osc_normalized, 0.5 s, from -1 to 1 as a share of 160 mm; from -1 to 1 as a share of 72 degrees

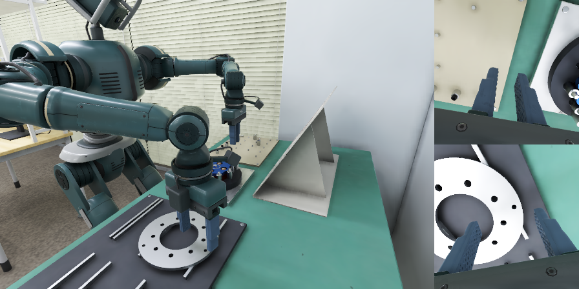R 576 -284 53, 0 0 -100, 97 -26 0, 65. L 461 155 82, 0 2 -100, 0 -100 -2, 22. Base. Camera 780 -574 363, -44 82 -35, 89 46 -3

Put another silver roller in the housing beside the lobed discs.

[0.000, 0.000, 0.000, 0.000, 0.000, 0.000, -0.18, 0.119, 0.727, -0.003, -0.008, 0.004, 0.000, 0.55, 0.000, 0.000, 0.000]
